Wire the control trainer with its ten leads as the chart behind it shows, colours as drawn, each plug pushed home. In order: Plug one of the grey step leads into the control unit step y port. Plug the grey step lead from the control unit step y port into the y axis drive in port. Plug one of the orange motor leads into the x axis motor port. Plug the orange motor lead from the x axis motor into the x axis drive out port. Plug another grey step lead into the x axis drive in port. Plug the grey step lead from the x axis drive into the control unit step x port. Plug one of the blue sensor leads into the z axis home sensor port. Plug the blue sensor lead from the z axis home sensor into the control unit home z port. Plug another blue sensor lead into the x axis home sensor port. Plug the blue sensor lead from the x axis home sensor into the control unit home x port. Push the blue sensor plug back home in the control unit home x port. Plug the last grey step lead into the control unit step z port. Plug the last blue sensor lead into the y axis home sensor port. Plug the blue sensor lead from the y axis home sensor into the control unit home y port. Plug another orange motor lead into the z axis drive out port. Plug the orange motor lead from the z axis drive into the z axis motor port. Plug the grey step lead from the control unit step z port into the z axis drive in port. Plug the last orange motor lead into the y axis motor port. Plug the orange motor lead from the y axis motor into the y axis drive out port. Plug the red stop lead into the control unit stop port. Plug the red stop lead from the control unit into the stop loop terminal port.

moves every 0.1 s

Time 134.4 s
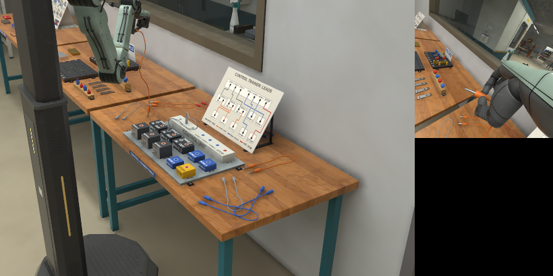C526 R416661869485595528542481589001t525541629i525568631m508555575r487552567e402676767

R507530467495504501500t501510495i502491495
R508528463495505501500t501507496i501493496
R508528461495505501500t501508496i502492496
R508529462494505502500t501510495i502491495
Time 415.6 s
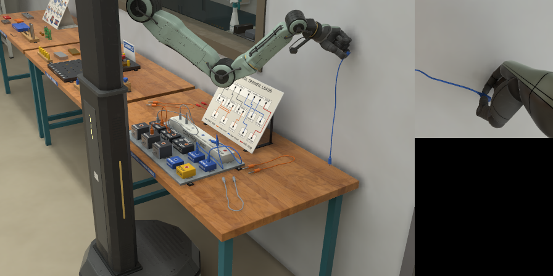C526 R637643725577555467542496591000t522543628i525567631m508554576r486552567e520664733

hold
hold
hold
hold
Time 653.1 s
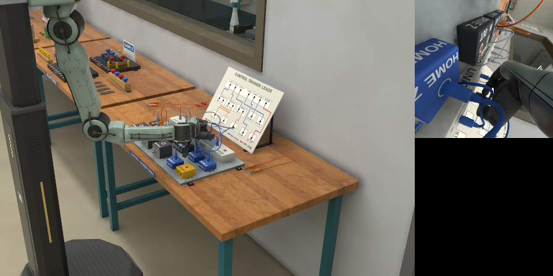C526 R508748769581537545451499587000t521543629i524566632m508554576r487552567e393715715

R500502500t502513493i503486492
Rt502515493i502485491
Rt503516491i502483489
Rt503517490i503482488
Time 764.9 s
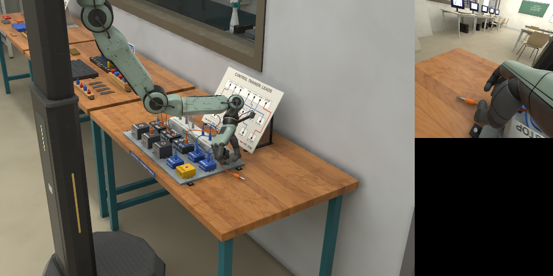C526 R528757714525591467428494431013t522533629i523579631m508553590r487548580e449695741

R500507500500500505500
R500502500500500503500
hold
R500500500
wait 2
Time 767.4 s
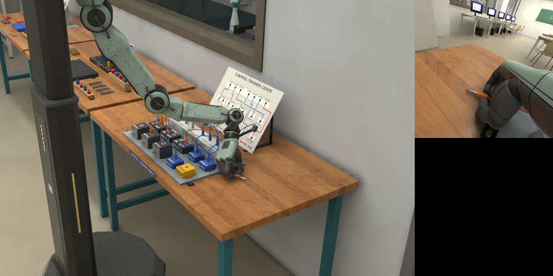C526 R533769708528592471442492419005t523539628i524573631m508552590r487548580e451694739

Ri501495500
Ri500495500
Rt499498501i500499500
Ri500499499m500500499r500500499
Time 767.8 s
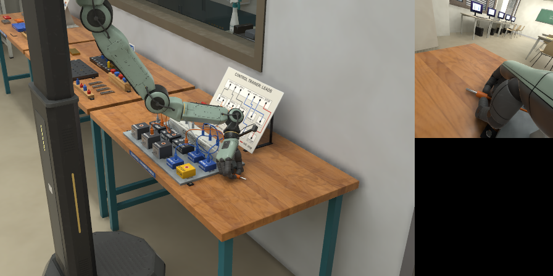C526 R533769708528592471442492419003t523539628i524570631m508552590r487548580e451694739

Rt500500499i501498498m500499496r500500496
hold
Rt500503500i501496499m500500496r500500496
Rm500500496r500500497
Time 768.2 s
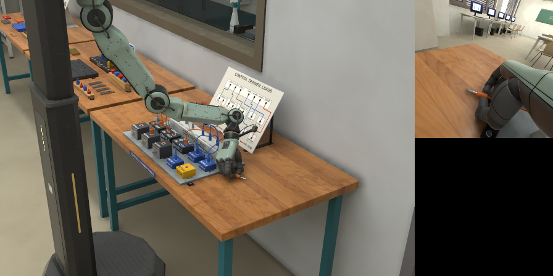C526 R533769708527592471442492419002t523540627i525569630m508552585r487548575e451694739

Rm500500496r500500497
Ri500497499m500500496r500500497
Rt500506499i501495498m500500497r500501497
R499500500t500510497i501491496m500501497
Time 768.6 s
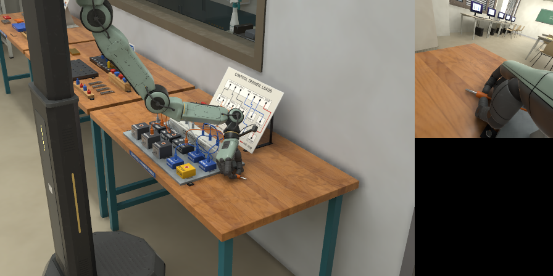C526 R533769708527592471442492419001t523540628i525569630m508552580r487549571e451694739

R499498500t500510496i501490495m500501497r500501498
R500496500t501511496i502489495r500501498
R500492500t501507497i501492496m500501498r500501498
R500490500t501504499i501495498m500501498r500501498
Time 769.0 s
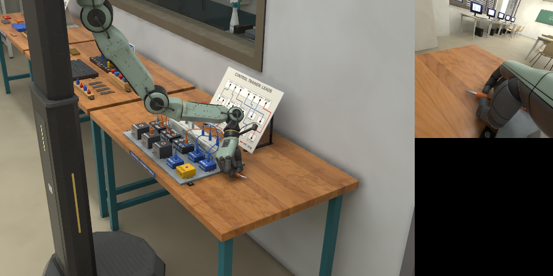C526 R533766708527592471442492419001t522541628i524568631m508554577r487550569e450695739

R500490500r500501498
R500490500t501505498
R500491500
R500493500
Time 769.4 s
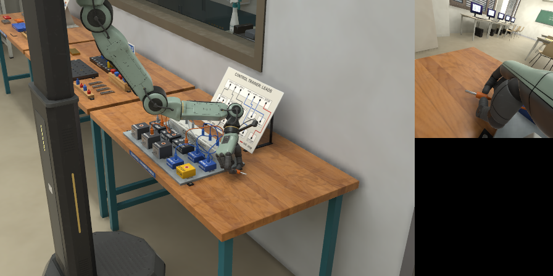C526 R533762708527592471442492419001t522541628i525568631m508554576r487551567e449696738

R500495500
hold
hold
hold
R500496500t502507497i501494497
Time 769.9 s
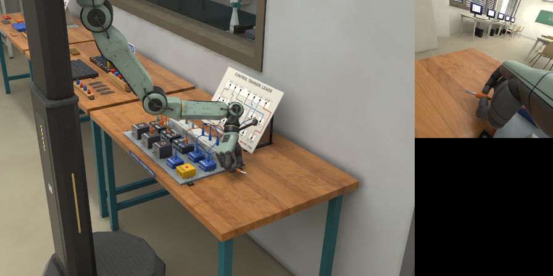C526 R533761707527592471442492419001t522541628i525568631m508554576r487551567e449696738

R500490500t502508497i501493497
R500482500
R500475500
R500467500500500499500
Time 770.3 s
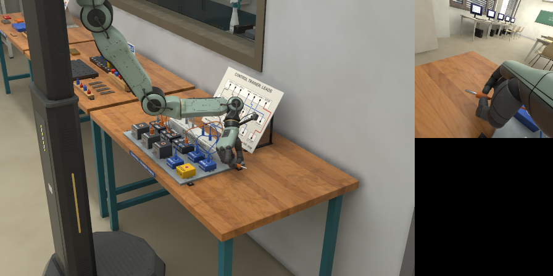C526 R533754708527592471442492419001t523541628i524568631m508554576r487551567e447696738

R499462501500499497500t502510495i502491495
R498459502500497496500t501511495i502489494
R497460503499495495500t502513494i503488493
R496462506498492495500t502514493i503487493
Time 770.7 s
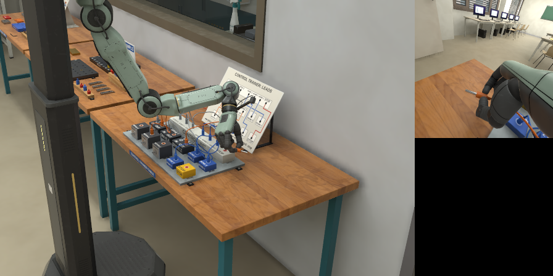C526 R533736708534590473446495416001t523541628i525568631m508554576r487551567e442699738

R495465508497489496500t502516492i502485492
R494470510495487499500i501484490
R493474511493485503500t503517491
R492478511492485505500
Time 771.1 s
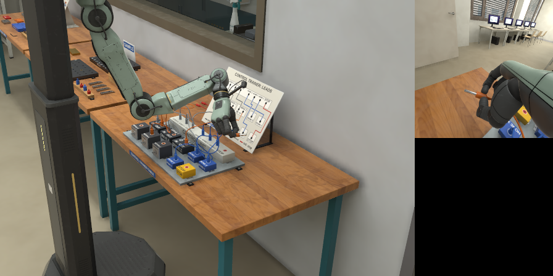C526 R530722713540588475463490408000t522541629i525568631m508554576r487551567e435702739

R492482511492486506500i503485491
R493484512492486508500
R493485512491486508500
R493487512491487509500
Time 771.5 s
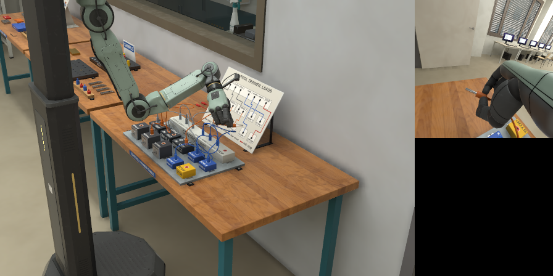C526 R526715718536589472485476404000t523541629i524567631m508554576r487551567e429704740

R493489511491488509500
R494490511491489509500
R494490511491489510500
R494491511490489511500
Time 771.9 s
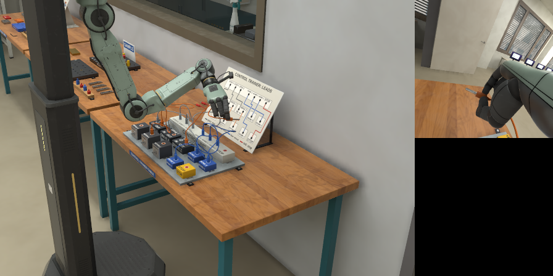C526 R523710722529589465507462408000t523542629i524568631m508554576r487551567e426705741

R493491510490490510500t503515492i503487492
R493492510490490510500t503517491i503485491
R494493510490490511500t503515492i502487492
R495494510490491512500t503517491i501485491
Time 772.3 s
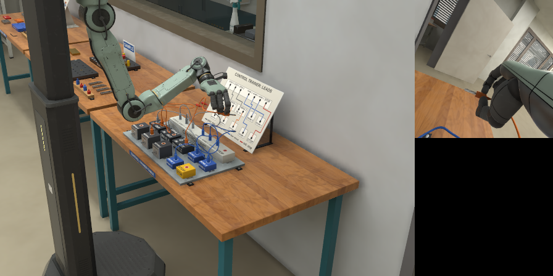C526 R520706726520587455528451417000t523541629i526568631m508554576r487551567e424705742

R495494510489492511500t503515492i501486492
R495495509489493511500t502511494i502491495m500500499r500501500
R495495508490493511500t502508496i501494497
R496496507492494510500
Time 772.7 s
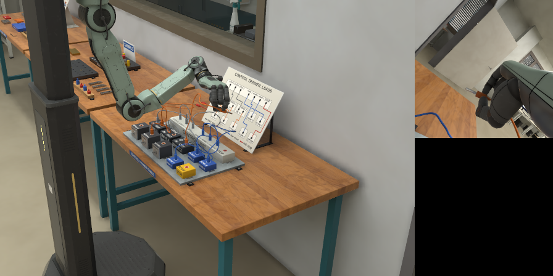C526 R517703730512581443546445431001t523541629i524568631m508554575r487552567e423705743

R497497505493496508500
R499499503495497505500
R499499502497498503500
R499499501
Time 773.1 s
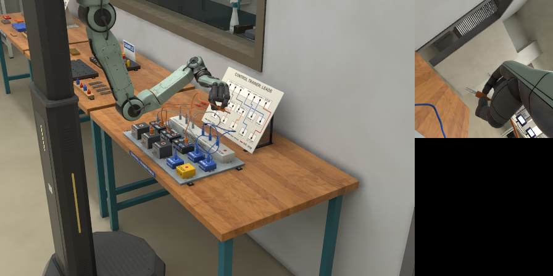C526 R516702731508577437554444438001t524541629i524568631m508554575r487552567e422705744

hold
hold
B497500500
B487500500
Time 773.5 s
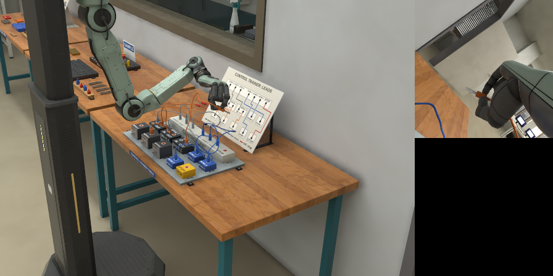C526 R515703731507577437554444438001t524541629i524568631m508554575r487552567e422705744

B474500500
B462500500
B454500500
R498499499 B449500500
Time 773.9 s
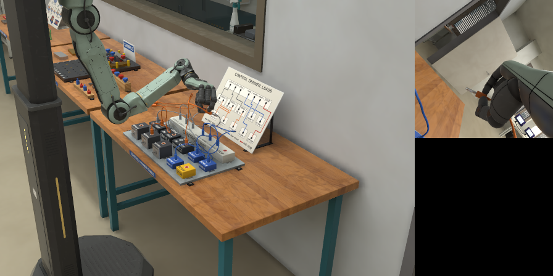C526 R500702721507577437554444438001t524541629i524568631m508554575r487552567e409705736

B449500499
B453500499
B460500500
B471500500
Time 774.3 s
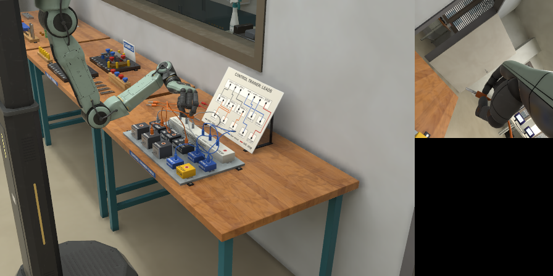C526 R483702711508577437554444438001t524541629i524568631m508554575r487552567e392705725

B484500500
hold
hold
hold
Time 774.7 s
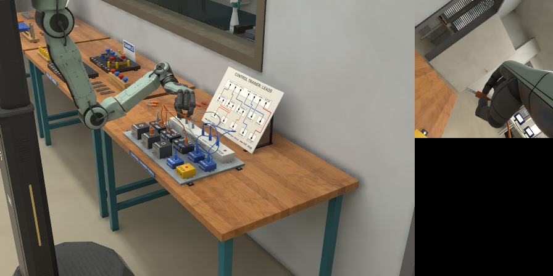C526 R482703710507577437554444438001t524541629i524568631m508554575r487552567e388705722

hold
hold
R497499504
R495500510
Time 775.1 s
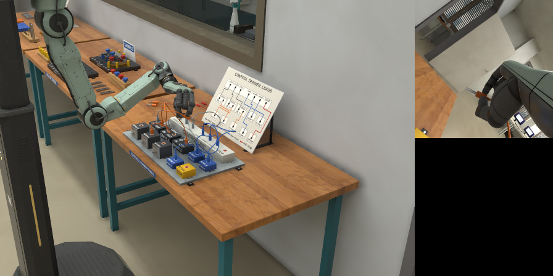C526 R481702710508577437554444438001t524541629i524568631m508554575r487552567e388705723

R490500516499499501500
R485500521498497502500
R482500524497495504500
R482502526496493506500t501510495i501491495m500500501
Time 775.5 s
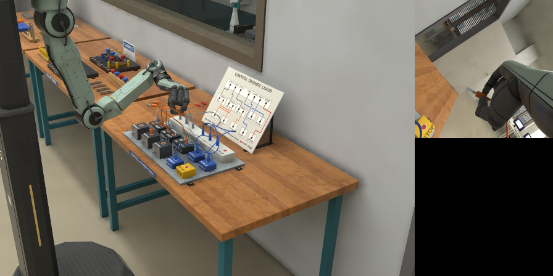C526 R474702720508575434560444443001t523541629i524568631m508554575r487552567e385706724

R485503524495490508500t501511494i502490494
R487504520494488510500t502513493i503489493
R488504517493487510500t502515493i503487493
R490504516493487510500t502513494i502488494
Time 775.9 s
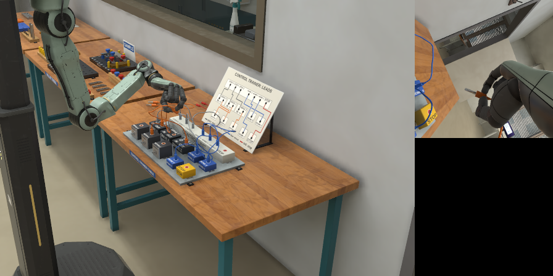C526 R469703729511569429577448462000t523542629i527568632m508554576r487552567e379707723

R491505515493487510500t501509496i499492496m500500499
R491506514493487510500t501508496
R491506513493487510500i500493496
R491506512494487510500
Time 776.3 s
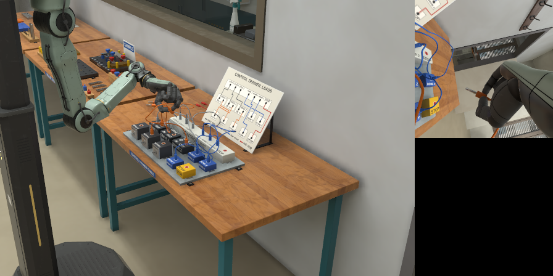C526 R465706735516563424589458484000t523541629i524568631m508554575r487552567e374708719

R492507512494487510500
R492508512493487510500
R493508512493487510500
R493509512493487510500
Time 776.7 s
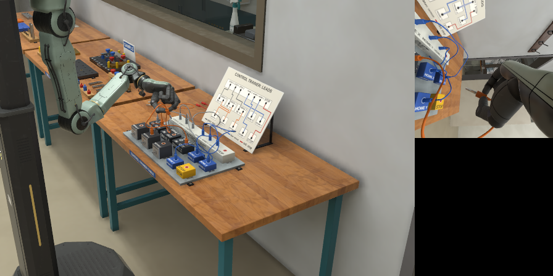C526 R462709740523557421596472507000t523542629i524568631m508554575r487552567e371708716

R493510510493487510500t502509495m500500501
R493512510494487510500t502508496
R493515510494487510500t502510495i502491496
R494518510494487510500t502511494i502490495
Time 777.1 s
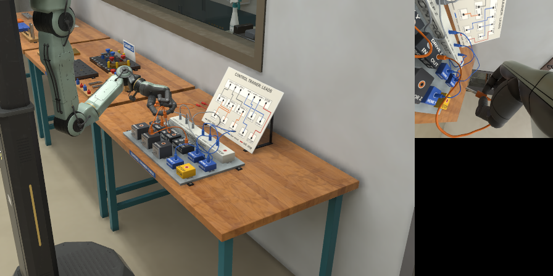C526 R459715745530552420595488528000t523542629i525568631m508554576r487552567e367709712

R495522508494489508500t502510495i502491496
R496525506495491506500t502511494i502490494
R497525504497494505500t501510495i501491495
R498522503499496504500t501511494i501490494
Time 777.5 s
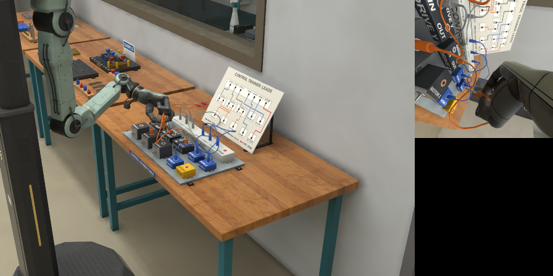C526 R457725747535550421592499540000t523542629i524568631m508554576r487552567e365709708

R499516502t501510495i501491496m500500499
R500509501t501508496i501493497
R500504500
R500502500
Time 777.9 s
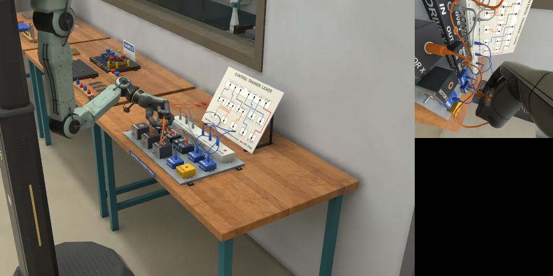C526 R457729748535550421591500541000t523542629i524568632m508554575r487552567e364709707

Rm500500501
hold
hold
R500502500498499499500
R499506501495499499500
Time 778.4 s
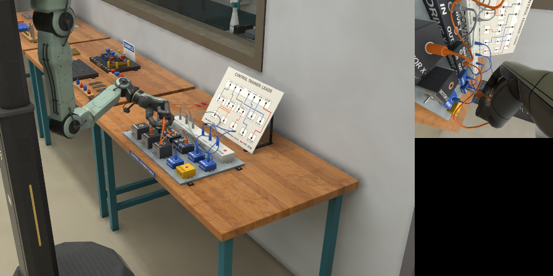C526 R457729748536549421591500541000t523542629i524568632m508554576r487552567e364709707

R498511502492500498500
R499514503490500497500
R499515503490500497500t502509495i502492496
R499514502492500498500t502510495i502491495
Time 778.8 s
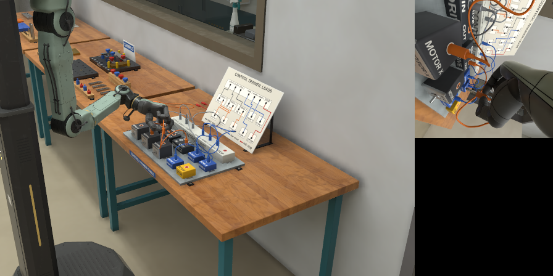C526 R457734749538536415591502541000t523542629i524568632m508554576r487552567e365709709

R499510501495500499500t502512494i502489494
R499506500t502514493i502488493
Rt501510495i501491496m500500499
R500501500500500500500t501508496i501493497
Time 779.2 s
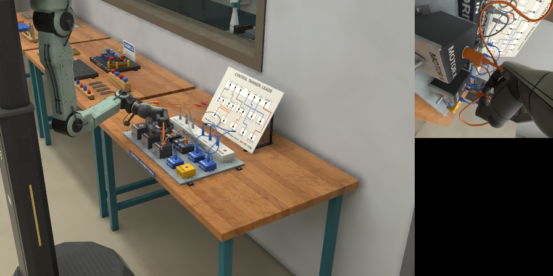C526 R457737749538532413591503541000t523542629i524568631m508554576r487552567e366709710

hold
hold
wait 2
R499501501
hold
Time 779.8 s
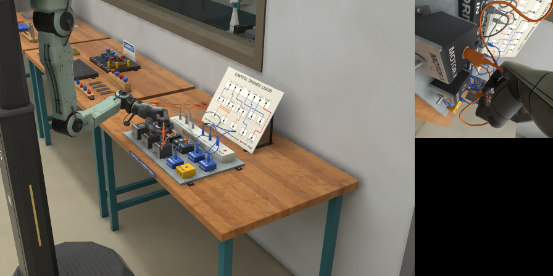C526 R456738749538532413591503541000t523542629i524568632m508554575r487552567e366709710

R500502501499500499500
R500502500
R500503500500500500500
R500504500
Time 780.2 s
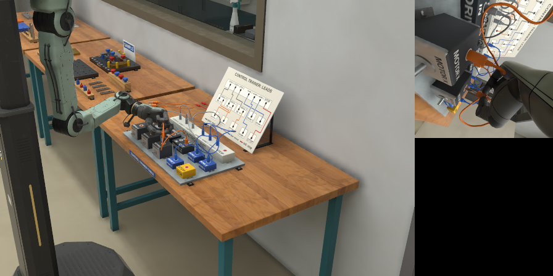C526 R456739749538531413591502541000t523542629i524568632m508554575r487552567e366709710

R500504500
R500503500
R500502500
hold
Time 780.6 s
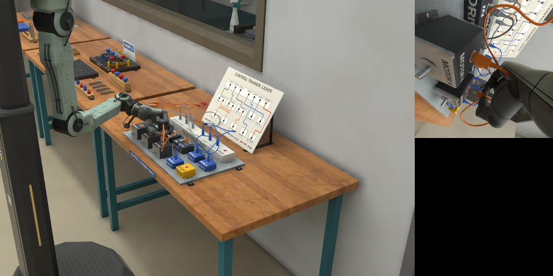C526 R456740749538531413591502541000t523542629i524568632m508554575r487552567e366709710

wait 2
R500501500
hold
R500502500
R500504500
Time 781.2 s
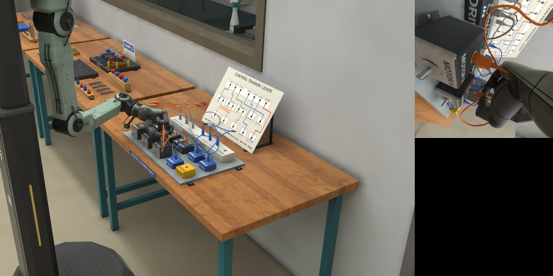C526 R456740749538531413591502541000t523542629i524568632m508554575r487552567e366709710

R500505500
R500506500i502492496m500500501
R500506500t503510495i502490495
R500505500t503512494i502489494
